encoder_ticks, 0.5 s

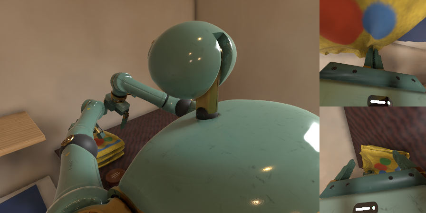R joints 87 16 -51 75 92 -121 -17, 666 -114 143, 43 9 -90, -88 -19 -44, 110. L joints 92 -13 -65 27 59 -98 77, 729 50 67, 50 29 -81, -20 95 22, 4. Torso joints 274. Base. Camera -72 265 487, 69 -64 -35, -70 -72 -6
3038,2230,1469,2903,3095,670,1852,110,3100,1896,1311,2358,2722,934,2921,4,274,0,0,2048

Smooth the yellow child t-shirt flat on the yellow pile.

3038,2230,1469,2903,3095,670,1852,110,3099,1915,1325,2391,2734,916,2932,5,273,0,0,2048
